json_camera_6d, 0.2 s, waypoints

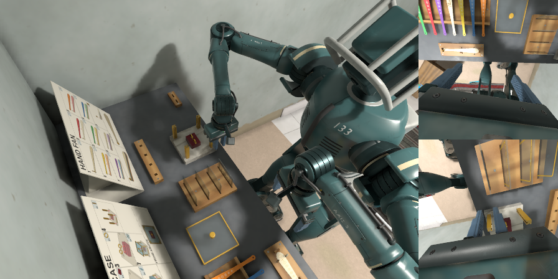R 36 17 1054, -5 58 81, -87 38 -32, 22. L 203 173 748, -4 59 81, -32 -77 55, 110. Base. Camera 1768, 4 -59 -81
{"right": {"position": [0.036, 0.017, 1.054], "rotation": [0.496, 0.718, -0.489, -0.867, 0.380, -0.322], "gripper": 0.022}, "left": {"position": [0.203, 0.173, 0.748], "rotation": [-0.947, 0.236, -0.217, -0.318, -0.772, 0.550], "gripper": 0.110}, "base": [0.000, 0.000, 0.000]}

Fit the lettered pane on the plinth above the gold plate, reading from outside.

{"right": {"position": [0.052, 0.052, 1.033], "rotation": [0.496, 0.716, -0.491, -0.867, 0.380, -0.322], "gripper": 0.022}, "left": {"position": [0.203, 0.173, 0.748], "rotation": [-0.947, 0.236, -0.218, -0.318, -0.773, 0.549], "gripper": 0.110}, "base": [0.000, 0.000, 0.000]}
